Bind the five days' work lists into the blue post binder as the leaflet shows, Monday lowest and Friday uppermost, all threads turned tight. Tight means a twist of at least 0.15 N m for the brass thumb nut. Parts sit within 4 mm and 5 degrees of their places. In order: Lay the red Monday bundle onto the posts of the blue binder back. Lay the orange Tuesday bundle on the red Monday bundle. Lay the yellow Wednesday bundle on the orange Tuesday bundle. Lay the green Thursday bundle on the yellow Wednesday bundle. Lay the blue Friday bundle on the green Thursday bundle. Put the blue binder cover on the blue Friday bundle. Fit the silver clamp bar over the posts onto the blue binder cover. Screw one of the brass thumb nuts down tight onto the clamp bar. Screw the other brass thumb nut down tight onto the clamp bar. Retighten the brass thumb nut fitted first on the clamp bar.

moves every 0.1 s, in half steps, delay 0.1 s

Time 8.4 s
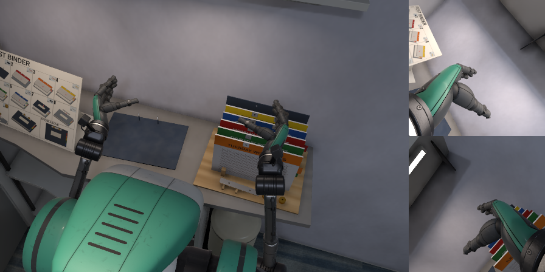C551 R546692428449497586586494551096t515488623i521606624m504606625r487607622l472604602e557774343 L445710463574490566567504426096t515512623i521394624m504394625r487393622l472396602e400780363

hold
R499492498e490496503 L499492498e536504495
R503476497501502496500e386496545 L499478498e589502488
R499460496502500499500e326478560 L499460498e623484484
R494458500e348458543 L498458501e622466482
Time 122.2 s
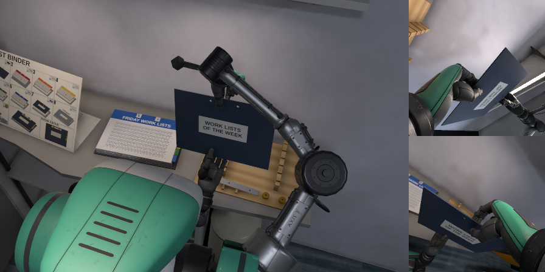C551 R519690435509599489532507595018t515530625i524564626m507563625r490540565l479539558e568668362 L515737426517404520482477404000t516458624i520446626m504448624r487451621l472449609e429751397

R499484503r500500501l500500502 L488514502496500501500t503465480i499524488m501507497
R497478503l500500501 L471520509490500503500
R497480503 L444524522485500505500
R497484503 L417522535477500505500
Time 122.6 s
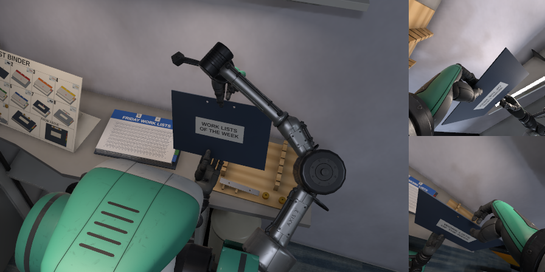C551 R519686435509599489532507595018t515530625i524564626m506563625r490540566l479539559e566666363 L510741428519405526483471406000t516458624i521446626m504448624r487451621l472449609e423752397

R497490503 L397522546471500507500e389480508
R498494501 L386518551469500508500e380468505
R496504506502500499500 L383518554467500508500e377458497
R493514517503498501500 L383516554467500509500e378452487
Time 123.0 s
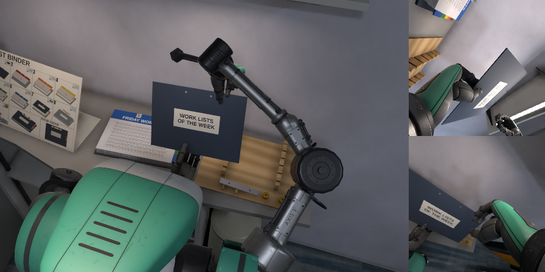C551 R519685436509599489532507595018t515530625i524564626m506563625r490540566l479539559e565666363 L491745438523413543485453413000t516458624i521446626m504448624r487451621l472449609e405748398

R484530537505494503500 L383516554467500509500e383444477
R476548556507490502500 L383516554467500509500e387438469
R468564576509486503500 L384518556467500509500e395434462
R463576588509484503500 L387520555465500509500e406432455
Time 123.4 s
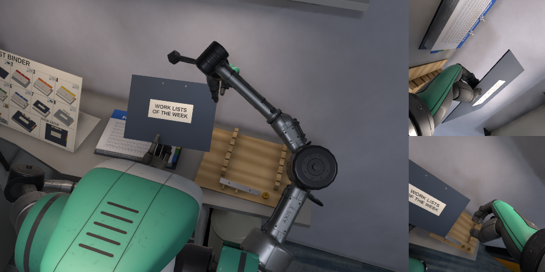C551 R514694446508599494526504597018t515530625i524563626m506563625r490540566l479539559e563670368 L465750451529429564489431429000t516459624i521446626m504448624r487451621l472449609e376734392

R462580590512484505500 L398524550461500510500e420434452
R463586588513484506500 L412530541457500512500e435438454
R467594580514482506500 L428544531452500515500
R471598572514482506500 L442548527449500517500
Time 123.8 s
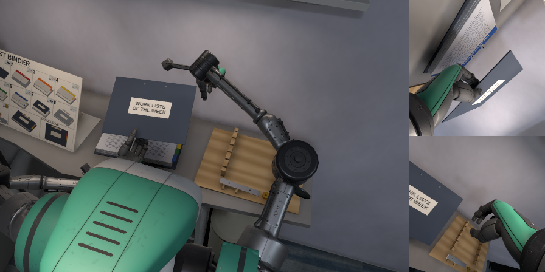C551 R507709462505600500516499599018t515530625i524563626m506563625r490540566l479539559e558677374 L448756459533450580494414449000t516459624i521446626m504448624r487451621l472449609e365724384

R475596560514482506500e492550521 L454552521446500515500
R482584548512486505500 L462548519450500514500
R489560531509490503500 L471540516459500511500
R493536517505494503500 L480526511471500507500
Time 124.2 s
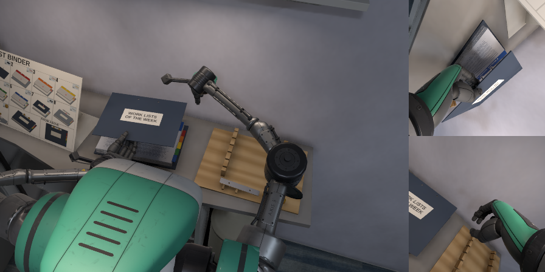C551 R502728474501600509504491599018t515530625i524563626m506563625r490540566l479539559e555688379 L438769464537487592505401484000t516459624i521446626m504448624r487451621l472449609e359716379

R498516507 L489514506482500504500
R501504502503498501500 L494506502
Lt502465480m500506497
R499498498
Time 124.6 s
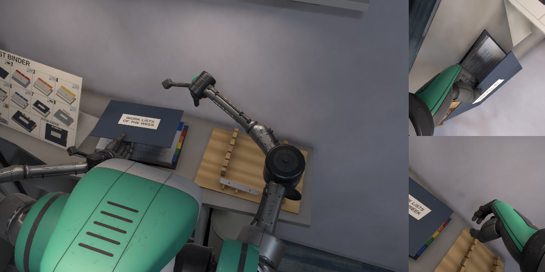C551 R501730475500599510503490599018t515530625i524563626m506563625r490540566l479539559e555689380 L437771465537495593506400493000t516459624i521446626m504448624r487451621l472449609e358715379

hold
hold
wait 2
L502496499
hold
